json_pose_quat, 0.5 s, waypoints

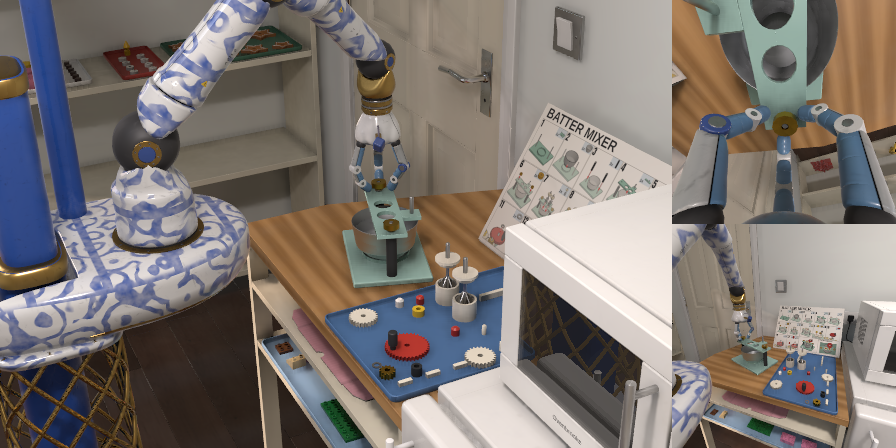R 521 57 927, 0 -1 -100, -58 82 -1, 37, tips 0 -26 146, 23 13 147, -23 13 147. Base. Camera -266 -1564 1753, 35 82 -45, 91 -41 -4
{"arm": {"position": [0.521, 0.057, 0.927], "rotation": [0.001, -0.304, 0.953, -0.004], "gripper": 0.037, "thumb": [0.000, -0.026, 0.146], "index": [0.023, 0.013, 0.147], "middle": [-0.023, 0.013, 0.147]}, "base": [0.000, 0.000, 0.000]}

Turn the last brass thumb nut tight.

{"arm": {"position": [0.520, 0.057, 0.927], "rotation": [0.000, -0.686, 0.728, -0.005], "gripper": 0.036, "index": [0.023, 0.013, 0.146]}}
